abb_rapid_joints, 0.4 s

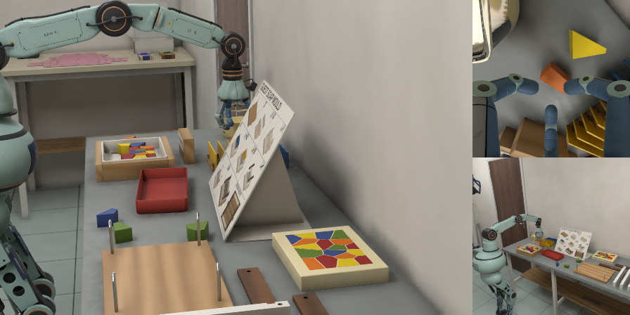R joints 6 65 41 1 69 80, 681 -73 60, -1 0 -100, 6 -100 0, 37, tips 0 -27 132, 23 13 133, -23 13 133. Torso joints 308. Base. Camera 185 -2310 586, 21 94 -26, 97 -23 -3
MoveAbsJ [6.0,65.5,40.8,0.6,69.2,80.4], vmax, fine, tool0;
g_MoveTo 37.1;
Set_thumb [0.0,-26.6,132.5];
Set_index [22.8,13.4,132.6];
Set_middle [-23.2,13.3,132.9];
Set_torso [307.9];
Set_base [0.0,0.0,0.0];

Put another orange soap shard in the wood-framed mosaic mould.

MoveAbsJ [5.9,66.6,40.0,0.7,68.4,81.0], vmax, fine, tool0;
g_MoveTo 36.9;
Set_thumb [0.0,-26.5,132.5];
Set_index [22.8,13.5,132.6];
Set_middle [-23.3,13.2,132.9];
Set_base [0.0,-0.1,0.0];
